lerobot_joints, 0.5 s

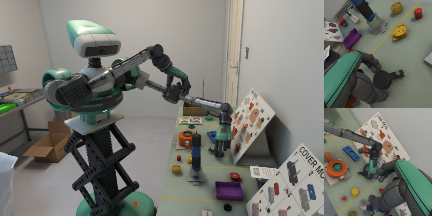R joints 106 18 -74 88 89 -73 14, 488 102 343, 0 0 -100, 52 86 0, 38, tips 15 20 124, 24 73 126, 6 74 125, -10 40 66, -21 39 60. L joints 66 28 -40 39 84 -78 -79, 627 256 20, 0 0 -100, -28 96 0, 52, tips 15 -13 124, 24 -81 126, 6 -80 126, -10 -40 66, -21 -39 60. Torso joints 240. Base. Camera 1037 -684 621, -60 73 -33, 78 62 -5
{"right_j1.pos": 106.0, "right_j2.pos": 17.8, "right_j3.pos": -73.8, "right_j4.pos": 88.5, "right_j5.pos": 89.3, "right_j6.pos": -73.0, "right_j7.pos": 14.1, "right_grip.pos": 40, "right_thumb_x.pos": 15.1, "right_thumb_y.pos": 20.1, "right_thumb_z.pos": 124.2, "right_index_x.pos": 24.3, "right_index_y.pos": 73.4, "right_index_z.pos": 125.8, "right_middle_x.pos": 6.5, "right_middle_y.pos": 73.9, "right_middle_z.pos": 125.4, "right_ring_x.pos": -9.7, "right_ring_y.pos": 40.3, "right_ring_z.pos": 65.8, "right_little_x.pos": -21.0, "right_little_y.pos": 38.9, "right_little_z.pos": 59.8, "left_j1.pos": 65.6, "left_j2.pos": 27.5, "left_j3.pos": -40.5, "left_j4.pos": 38.7, "left_j5.pos": 84.0, "left_j6.pos": -77.8, "left_j7.pos": -79.2, "left_grip.pos": 54, "left_thumb_x.pos": 15.2, "left_thumb_y.pos": -13.4, "left_thumb_z.pos": 124.3, "left_index_x.pos": 23.9, "left_index_y.pos": -80.8, "left_index_z.pos": 125.7, "left_middle_x.pos": 6.4, "left_middle_y.pos": -79.8, "left_middle_z.pos": 125.5, "left_ring_x.pos": -10.0, "left_ring_y.pos": -40.3, "left_ring_z.pos": 65.9, "left_little_x.pos": -21.4, "left_little_y.pos": -39.3, "left_little_z.pos": 59.6, "t1.pos": 239.6, "forward.pos": 0.0, "left.pos": 0.0, "turn_left.pos": 0.0}

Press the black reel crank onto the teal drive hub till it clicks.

{"right_j1.pos": 106.0, "right_j2.pos": 17.8, "right_j3.pos": -73.8, "right_j4.pos": 88.5, "right_j5.pos": 89.3, "right_j6.pos": -72.9, "right_j7.pos": 14.1, "right_grip.pos": 40, "right_thumb_x.pos": 15.2, "right_thumb_y.pos": 20.7, "right_thumb_z.pos": 124.2, "right_index_x.pos": 24.3, "right_index_y.pos": 72.9, "right_index_z.pos": 125.3, "right_middle_x.pos": 6.5, "right_middle_y.pos": 73.7, "right_middle_z.pos": 125.3, "right_ring_x.pos": -9.7, "right_ring_y.pos": 40.4, "right_ring_z.pos": 65.8, "right_little_x.pos": -20.7, "right_little_y.pos": 38.8, "right_little_z.pos": 59.8, "left_j1.pos": 65.6, "left_j2.pos": 27.6, "left_j3.pos": -40.5, "left_j4.pos": 38.8, "left_j5.pos": 83.9, "left_j6.pos": -77.8, "left_j7.pos": -79.1, "left_grip.pos": 28, "left_thumb_x.pos": 15.3, "left_thumb_y.pos": -15.8, "left_thumb_z.pos": 124.4, "left_index_x.pos": 23.9, "left_index_y.pos": -70.2, "left_index_z.pos": 125.8, "left_middle_x.pos": 6.4, "left_middle_y.pos": -70.2, "left_middle_z.pos": 125.5, "left_ring_x.pos": -10.0, "left_ring_y.pos": -40.3, "left_ring_z.pos": 65.8, "left_little_x.pos": -20.7, "left_little_y.pos": -39.5, "left_little_z.pos": 59.5, "t1.pos": 239.6, "forward.pos": 0.0, "left.pos": 0.0, "turn_left.pos": 0.0}
